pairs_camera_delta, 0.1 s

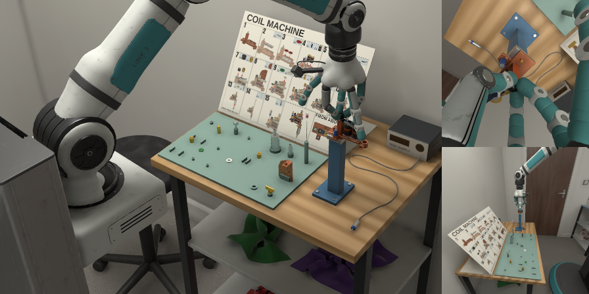R 272 -78 1644, 6 81 59, 80 -40 46, 5, tips 0 -10 145, 92 -30 144, 7 4 144, -6 12 146, -99 -32 141. Base. Camera 1162, -6 -80 -59

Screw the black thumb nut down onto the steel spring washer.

position x=+2 y=+0 z=-2 rotation rx=+0.0 ry=+0.3 rz=+0.1 grip=-5 thumb thumb_x=+0 thumb_y=+6 thumb_z=-3 index index_x=+1 index_y=-1 index_z=+0 middle middle_x=-4 middle_y=-3 middle_z=-2 ring ring_x=+3 ring_y=-6 ring_z=-3 little little_x=-2 little_y=+0 little_z=-1 | base forward=+0 left=+0 turn_left=+0.0
